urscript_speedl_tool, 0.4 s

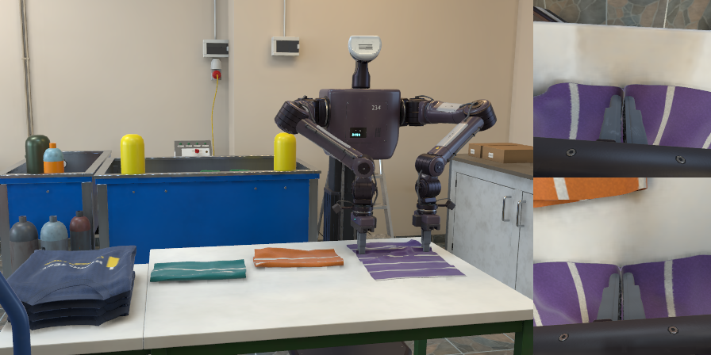R 318 535 1819, 0 100 -2, -15 2 99, 2. L 541 535 1851, 0 100 -2, 14 -2 -99, 2. Base. Camera 1349, 0 16 99, 100 0 0

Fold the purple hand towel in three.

speedl(in_tool([0.002, -0.006, -0.017, -0.03, 0.00, 0.00]), a=5) # right
rq_move(255) # right
speedl(in_tool([0.001, 0.006, -0.017, 0.01, 0.00, 0.00]), a=5) # left
rq_move(255) # left
set_base([0.000, 0.000, 0.000])
